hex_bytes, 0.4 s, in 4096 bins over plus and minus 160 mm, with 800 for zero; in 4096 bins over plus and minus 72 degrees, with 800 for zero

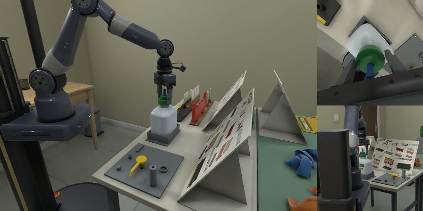R 25 261 769, 0 100 0, 52 0 -86, 66. Camera 450, 0 35 93, 100 0 0

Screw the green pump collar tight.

7FA8028048098022B6666
